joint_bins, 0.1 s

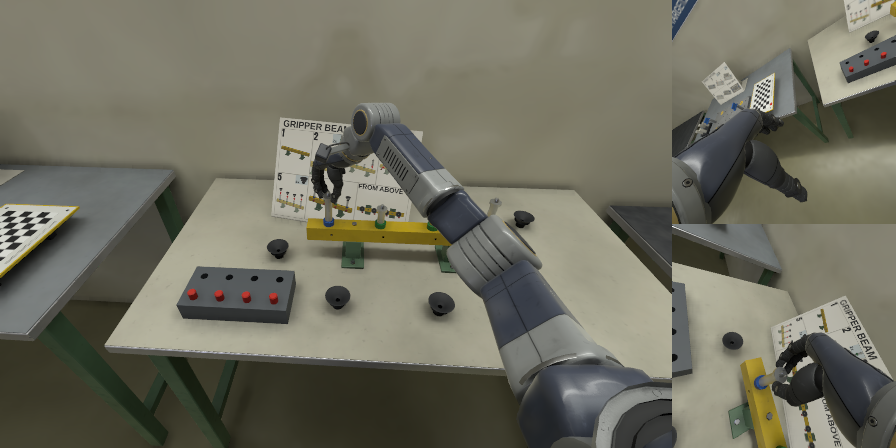R joints 20 80 -49 39 61 -70 -15, 728 -193 197, 0 0 -100, 91 42 0, 19, tips 15 29 125, 24 64 125, 6 62 125, -10 43 56, -22 42 51. L joints 99 84 -39 103 94 -104 3, 327 454 350, 0 0 -100, -100 0 0, 96, tips 15 12 123, 21 -106 124, 4 -106 125, -13 -107 122, -28 -104 102. Torso joints 574. Base. Head -17 39. Camera 115 -24 626, 74 -23 -63, -29 -96 0

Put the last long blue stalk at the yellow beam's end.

128 128 128 128 128 128 128 58 128 127 128 128 129 128 128 129 128 128 128 128 128 128 128 128 128 128 128 128 128 128 255 128 128 128 128 128 128 128 128 128 128 128 128 128 128 128 128 128 128 128 128 128
